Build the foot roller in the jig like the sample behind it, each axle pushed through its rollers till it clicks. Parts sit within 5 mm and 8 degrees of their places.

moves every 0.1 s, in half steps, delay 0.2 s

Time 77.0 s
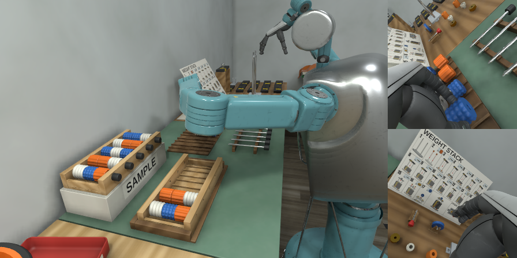C522 R593535561500600500420500560096t515488623i521606624m504606625e656535579 L507594478500600499467500406017t515475624i516430625m506456568e505547385

L486500393m500500497
L486502393
L486502393
L483500394t502481495m500499498
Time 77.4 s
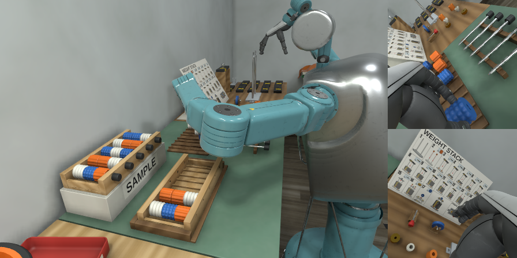C522 R593535561500600500420500560096t515488623i521606624m504606625e656535579 L503591456500600500467500406017t515475624i516430625m506456565e514552367

L483500394
L484502392
Re500498500 L484500392e554530462
L483500394
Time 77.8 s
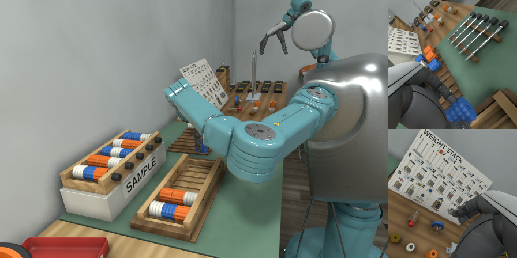C522 R593535561500600500420500560096t515488623i521606624m504606625e656535579 L500591433500600500467500406017t516475624i516431625m506455563e526558353

L481500395
L485504406
L488510427
L492512454
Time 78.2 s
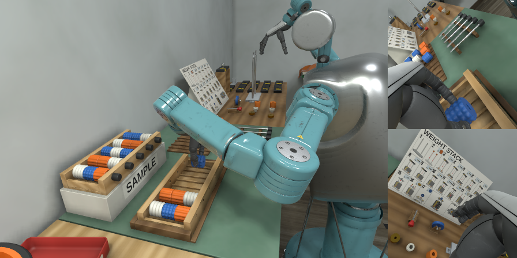C522 R593535561500600500420500560096t515488623i521606624m504606625e656535579 L497591413500600500467500406017t516475624i516431625m506455562e537564346

L497508479
hold
hold
hold
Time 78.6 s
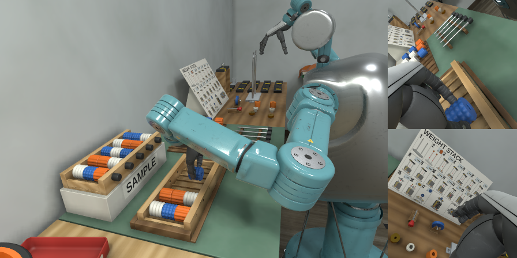C522 R593535561500600500420500560096t515488623i521606624m504606625e656535579 L495593399500600500467500406017t516475624i516431625m506455562e542565344

L499512502
L499526502500502500500
L499538502e508508499
L500540500e506512500
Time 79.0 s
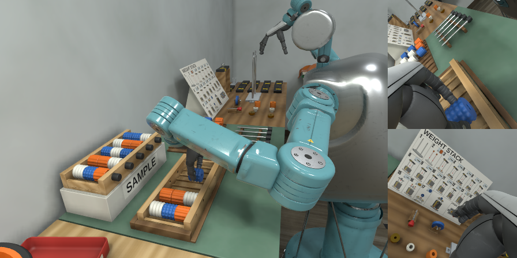C522 R593535561500600500420500560096t515488623i521606624m504606625e656535579 L495595399500600499467499406017t516475624i516431625m506455562e542565344

L502530501
L503520500t503480495
L504514498
L505508497
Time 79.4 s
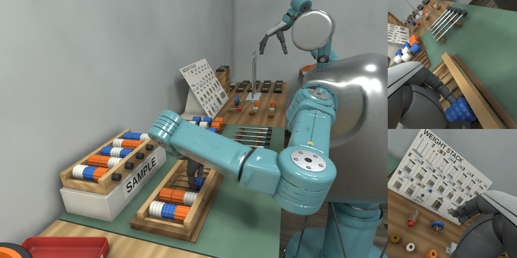C522 R593535561500600500420500560096t515488623i521606624m504606625e656535579 L495601399500600499466499406017t516475624i516431625m506455562e543567344

L504504498
hold
hold
hold
hold
